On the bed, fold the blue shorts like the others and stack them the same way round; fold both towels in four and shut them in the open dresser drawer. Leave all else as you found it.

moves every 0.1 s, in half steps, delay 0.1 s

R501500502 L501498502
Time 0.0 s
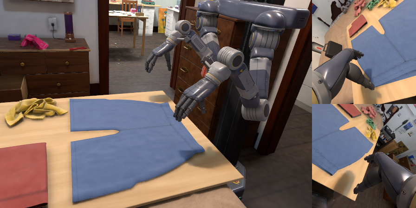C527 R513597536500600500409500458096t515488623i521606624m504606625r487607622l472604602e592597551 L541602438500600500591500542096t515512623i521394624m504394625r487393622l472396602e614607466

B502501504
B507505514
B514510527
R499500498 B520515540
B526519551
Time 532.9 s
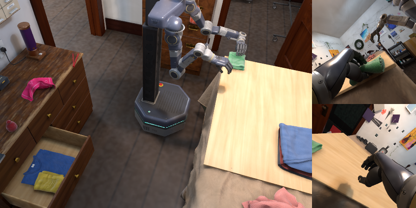C548 R620777578542591492589457483029t515525624i521569625m504569625r487569622l472571610e544808607 L664808662480553418513585552026t515473625i521433625m504431625r487433622l472431609e607791725

L498504502i500504500m500505500r500504500l500504500
L498504502t500498500i500501500m500501500r500505500l500505500
Lt501490497i500505498m500503499r500506500l500505500
Lt501483494i500509497m500505498l500504500
Lt502482494i500510497m500506498
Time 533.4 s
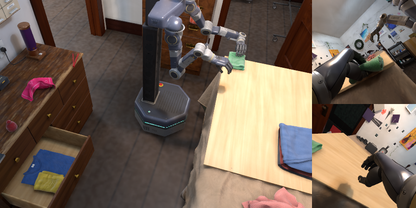C548 R620777578542591492589457483029t515525624i521569625m504569625r487569622l472571610e544808607 L664809662480553418512585552015t515468624i521439625m504437625r487440622l472439609e607791725

hold
Lt501486495l500501500
L498500500t501486495i499509497r500502500
Lt501485495m500504499l500501500
Li499510497
Lm500505498l500501500
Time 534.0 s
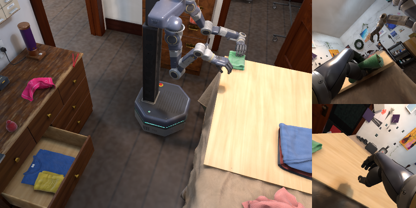C548 R619777578542591492589457483029t515525624i521569625m504569625r487569622l472571610e544808607 L664810662479553418513585552008t516463623i521441625m504440625r487444622l472443609e608791725

Lt501485494m500505498r500502499l500501500
Li500511497l500501500
hold
Lt501484494m500505498l500501500
Lr500502500
Li499511496l500501500
L498494500m500505498
L497488497
L497484495502498500500
L497482495502498498500
L497478495502498498500
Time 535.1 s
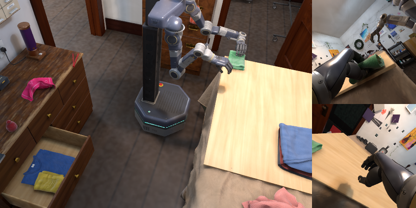C548 R620777578542591492589457483029t515525624i521569625m504569625r487569622l472571610e544808607 L663807662480554418512584553007t516463623i521441625m504440625r487445622l472444609e606792725

L495476495
L495472495502498498500
L497470493502498498500
L497468493504498499500
L495464493504496499500
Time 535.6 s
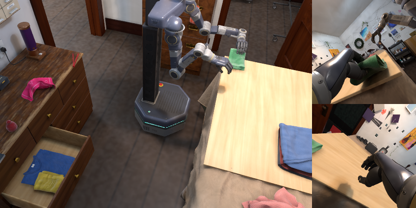C548 R619777578542591492589457483029t515525624i521569625m504569625r487569622l472571610e544808607 L663800660482556419512583555007t516463623i521441625m504440625r487445622l472444609e604793726

L494458491506494499500
L492450490508490500500
L490442488511488498500e486504516
L488436487513486499500t502483494
L488432487513486499500
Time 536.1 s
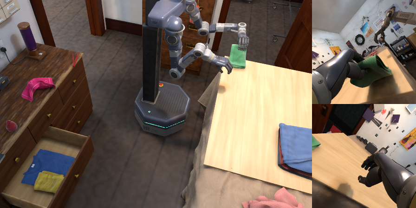C548 R620777578542591492589457483029t515525624i521569625m504569625r487569622l472571610e544808607 L662789658488562423509578561007t515463623i521441625m504440625r487445622l472444609e602794728

L487432485511486498500
L486436487513486499500m501506498r501502500l500501500
L488444491513486499500
L489458494512482501500
L491472496510476502500
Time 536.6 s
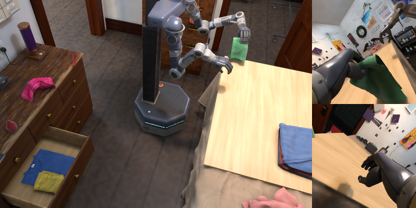C548 R619777578542591492589457483029t515525624i521569625m504569625r487569622l472571610e544808607 L660772655499572430501570572007t516463624i521441625m504441625r488445622l472444609e602793731

L490480500507470504500r500501499e481508512
L490486500505466503500t502482493
L490488500505464503500
L490488500505464505500
L492488500505466505500
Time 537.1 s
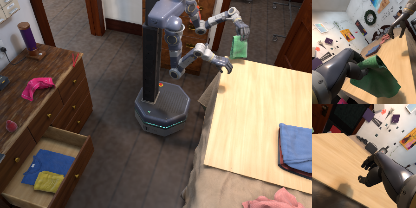C548 R619777578542591492589457483029t515525624i521569625m504569625r487569622l472571610e544808607 L658767654518577439474563573007t515463624i521441625m504441625r488446622l472445609e595796733

L492490500507466506500
L494490501507464504500
L494490501505466503500i499511496
L493492503505468505500
L493494505505468505500
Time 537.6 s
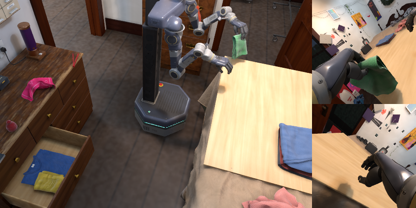C548 R619777578542591492589457483029t515525624i521569625m504569625r487569622l472571610e544808607 L657764655532582452449558564007t514464624i521441625m505441625r488446622l472445609e594798731

L495494503505468503500
L495494505505468503500
L495494505505470503500
L497496505505472503500
L497496505505474503500e526486491
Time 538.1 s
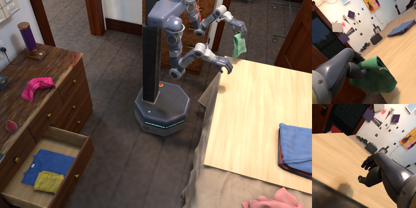C548 R619777578542591492589457483029t515525624i521569625m504569625r487569622l472571610e544808607 L656763657541585467430553548007t514464624i521441625m505441625r488445622l472445609e598797727

L496496507505476503500
L498496508503478503500
L498496508503478503500
L499498506503480503500
L499498506503482503500
